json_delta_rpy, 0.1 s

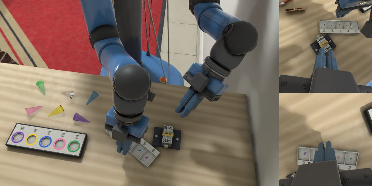R 608 -328 40, 17 -22 -96, -79 -61 0, 5. L 609 -153 103, 13 -63 -77, -98 -20 0, 7. Camera 840 -395 635, -51 25 -82, 45 89 0

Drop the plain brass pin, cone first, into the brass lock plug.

{"right": {"position": {"x": -0.7, "y": 1.2, "z": 3.5}, "rotation": {"roll": -1.3, "pitch": -1.5, "yaw": -0.5}, "grip": 0.08}, "left": {"position": {"x": -0.2, "y": 0.8, "z": -0.1}, "grip": 0.09}}
